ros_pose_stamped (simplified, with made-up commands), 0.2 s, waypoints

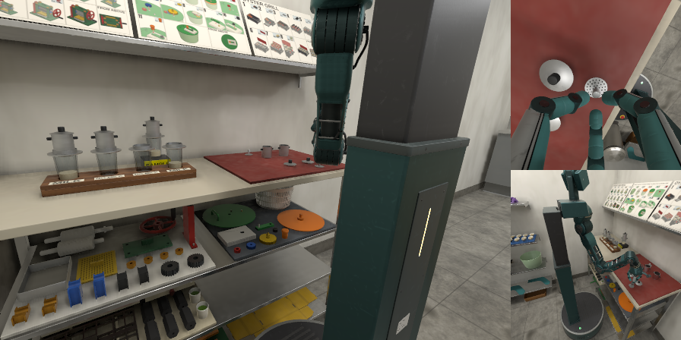R 361 -306 68, 0 0 -100, -98 20 0, 21, tips 0 -19 152, 16 9 152, -16 9 152. Base. Camera -342 496 266, 80 -54 -26, -55 -84 3
pose: {position: {x: 0.3610, y: -0.3064, z: 0.0676}, orientation: {x: -0.632, y: 0.775, z: 0.002, w: 0.001}}
gripper: {position: 0.0207}
thumb: {thumb_x: 0.0000, thumb_y: -0.0187, thumb_z: 0.1523}
index: {index_x: 0.0159, index_y: 0.0092, index_z: 0.1524}
middle: {middle_x: -0.0163, middle_y: 0.0094, middle_z: 0.1524}
base: {forward: 0.0000, left: 0.0000, turn_left: 0.000}

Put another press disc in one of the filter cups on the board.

pose: {position: {x: 0.3610, y: -0.3065, z: 0.0525}, orientation: {x: -0.632, y: 0.775, z: 0.001, w: 0.001}}
gripper: {position: 0.0211}
thumb: {thumb_x: 0.0000, thumb_y: -0.0183, thumb_z: 0.1523}
index: {index_x: 0.0161, index_y: 0.0094, index_z: 0.1525}
middle: {middle_x: -0.0166, middle_y: 0.0097, middle_z: 0.1525}
